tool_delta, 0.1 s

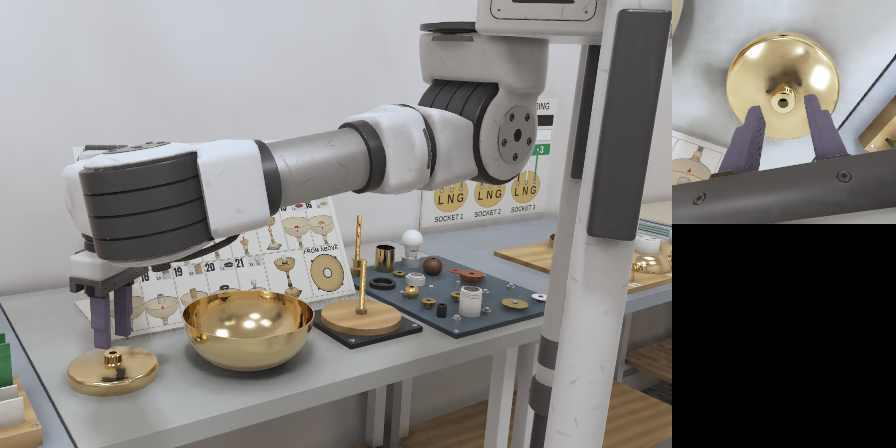R -288 371 854, 0 100 0, -28 0 -96, 36. Base. Camera 425, 1 23 97, 100 -4 0

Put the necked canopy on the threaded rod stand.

R500500504500500500500
